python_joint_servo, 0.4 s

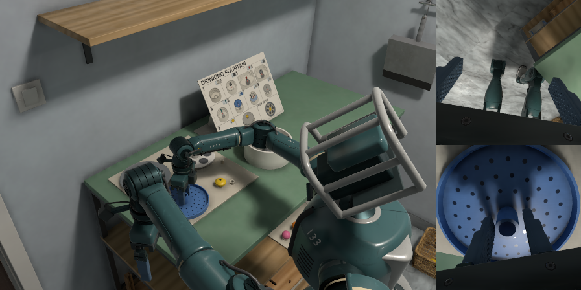R joints 81 50 -76 89 -96 96 -135, 512 -286 34, 1 0 -100, -13 -99 0, 36. L joints 134 27 -113 80 -52 97 -132, 471 142 269, 0 0 -100, 0 -100 0, 110. Torso joints 262. Base. Camera 244 676 964, 12 -80 -58, -99 -15 0
right.servo_j([1.410, 0.871, -1.324, 1.550, -1.680, 1.684, -2.352])
right.gripper.move(0.036)
left.servo_j([2.337, 0.467, -1.964, 1.402, -0.911, 1.686, -2.304])
left.gripper.move(0.110)
torso.move(0.262)
base.move(0.000, 0.000, 0.000)

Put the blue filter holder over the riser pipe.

right.servo_j([1.406, 0.872, -1.325, 1.551, -1.683, 1.679, -2.352])
right.gripper.move(0.018)
